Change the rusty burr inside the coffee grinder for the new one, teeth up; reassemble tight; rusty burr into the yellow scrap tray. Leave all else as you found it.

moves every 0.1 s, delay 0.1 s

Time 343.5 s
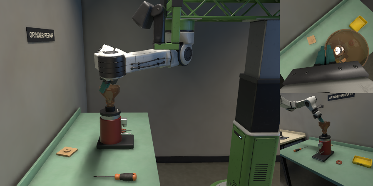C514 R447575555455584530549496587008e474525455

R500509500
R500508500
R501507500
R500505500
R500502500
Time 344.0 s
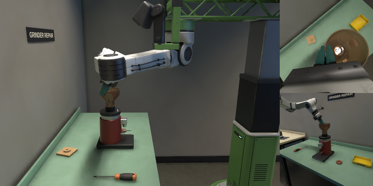C514 R447579555455584530549496587008e474528455

R500501500500500500532
hold
hold
R500501500500500500500
hold
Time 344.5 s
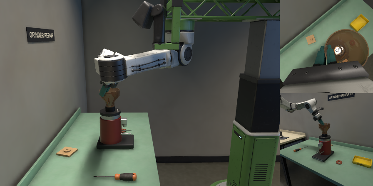C514 R447580555455584530549495587011e475529455

hold
hold
hold
hold
hold
R501490500
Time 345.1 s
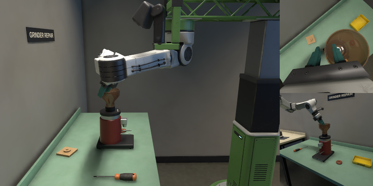C514 R447580555455584530549495587040e475529455

R501480500
R500472500
R500468500
R500469500e498485500
R500474501e498491501
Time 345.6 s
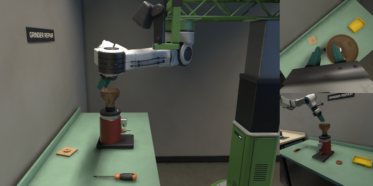C514 R447567555454584530549495587040e474522455

R500484501
hold
hold
hold
hold
Re500510500
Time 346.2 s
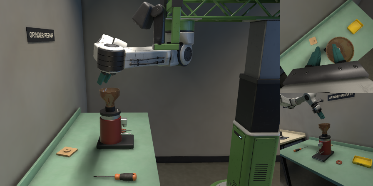C514 R447562555455584530549495587040e474519455

Re499519502
R500500500
hold
hold
hold
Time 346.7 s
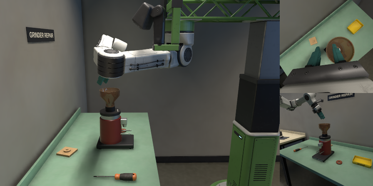C514 R447562555454584530549495587040e473524456

hold
B499498500
B497493500
B494487500
B491481501
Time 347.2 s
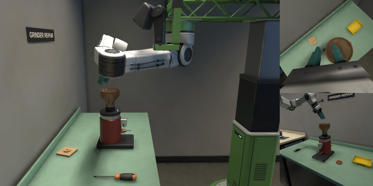C514 R448562557455584530549495587040e474524457

B489475501
B487469501
B484464501
B482460501
B480456501
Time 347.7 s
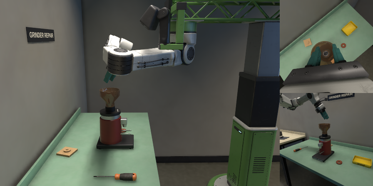C514 R454562574454584530549495587040e480524472

B479453501
B479451501
B478450501
B478450501
B478450501
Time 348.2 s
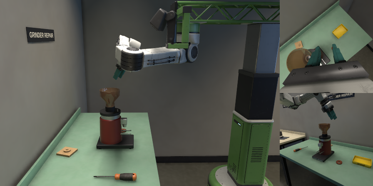C514 R465562600454584530548495587040e491524498

B478452501
B479454501
B481457501
B483461501
B485466501
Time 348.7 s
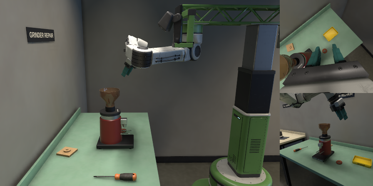C514 R475562626454584529548495588040e502524524

B487471501
B490477500
B492483500
B495489500
B498495500
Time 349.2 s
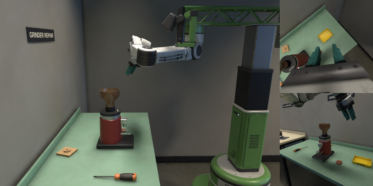C514 R481562639454584529548495588040e508524539

hold
hold
hold
R499509497500499500530
R497520494499497499500
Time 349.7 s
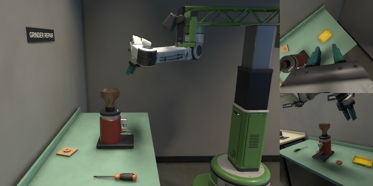C514 R481562640454584529548495588040e509524541

R495530491499496499500
R494537489499495499500
R493543486499494499500
R492547486499494499500
R492548485499494499500
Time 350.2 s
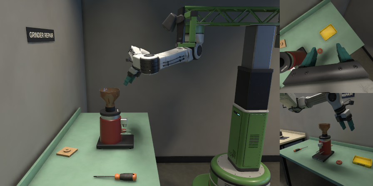C514 R478582634453585524540496592069e513534538

R492548485499493500500
R492548485499493500500
R492549485499493499500
R492549485499493499500
R492548485499494500500
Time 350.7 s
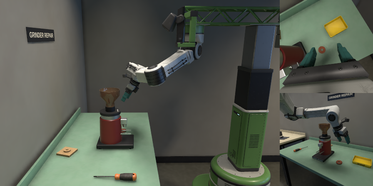C514 R473608626452586517528497596070e520548536

R493548485498494500500
R493547485499493500500e512525504
R493544487499494500500e512524505
R493539488499495500500e510520505
R494533489499495500500
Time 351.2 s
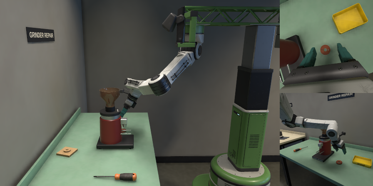C514 R469633618451587509517499599070e526561537

R496528491499496500500
R497522493500497500500
R498516495500498500500
R498509497
hold
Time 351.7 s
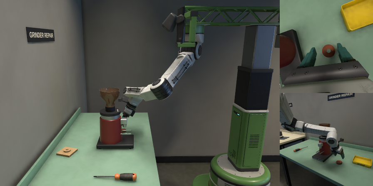C514 R467646614450587506511500599070e529567540

hold
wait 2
R501509501
R502518502
R502523502
R501522501
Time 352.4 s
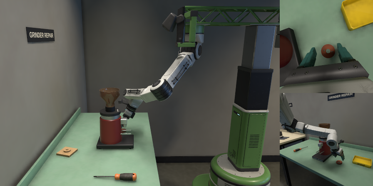C514 R467650615450587506511500599070e529569541

R501518501e505511506
R501512500
R501506500
R500502499
hold
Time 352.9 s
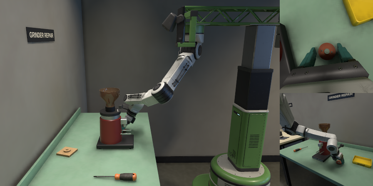C514 R467659615450587506511500599070e531574544

R500499500500499500460
R500499500500499500460
R500499500500500500460
R500500500
R500500500500500500460
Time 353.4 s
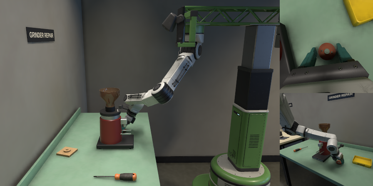C514 R467659615450587505510500599067e531574544

R500500500500500500490
R500500500500500500490
R500500500500500500490
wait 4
R500491500
R500482501
R498471503
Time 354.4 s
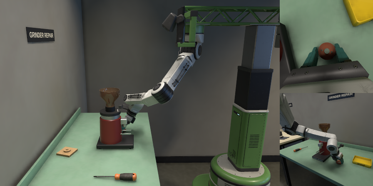C514 R467658615450587505510500599057e531573543

R495466509
R486467521500503500500
R479473534500506500500e473493520
R474483541500507500500
R473492545500508500500
